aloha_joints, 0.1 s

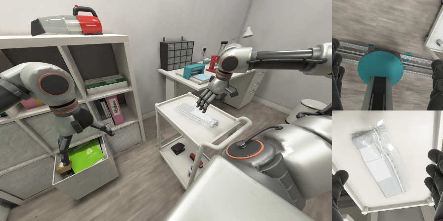R joints 46 127 -35 135 115 -78 -53, 307 -555 834, 11 -3 -99, 30 95 0, 114, tips 0 -68 144, 23 64 147, 0 64 147, -23 64 146. L joints 93 8 -73 84 -89 108 -13, 483 -29 814, 0 0 -100, 0 -100 0, 126, tips 0 76 145, 23 -74 147, 0 -74 147, -23 -74 147. Torso joints 399. Base. Camera 114 -59 1145, 59 -55 -59, -68 -73 0
[1.620, 0.143, -1.268, 1.467, -1.553, 1.885, -0.236, 1.00, 0.000, 0.076, 0.145, 0.023, -0.074, 0.147, 0.000, -0.074, 0.147, -0.023, -0.074, 0.147, 0.795, 2.215, -0.606, 2.363, 2.011, -1.364, -0.918, 0.90, 0.000, -0.068, 0.144, 0.023, 0.064, 0.147, 0.000, 0.064, 0.147, -0.023, 0.064, 0.146, 0.399, 0.000, 0.000, 0.000]

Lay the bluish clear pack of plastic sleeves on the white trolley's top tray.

[1.620, 0.143, -1.267, 1.467, -1.553, 1.884, -0.236, 1.00, 0.000, 0.076, 0.145, 0.023, -0.074, 0.147, 0.000, -0.074, 0.147, -0.023, -0.074, 0.147, 0.800, 2.219, -0.579, 2.349, 2.036, -1.384, -0.924, 0.89, 0.000, -0.066, 0.144, 0.023, 0.064, 0.146, 0.000, 0.064, 0.146, -0.023, 0.065, 0.147, 0.399, 0.000, 0.000, 0.000]
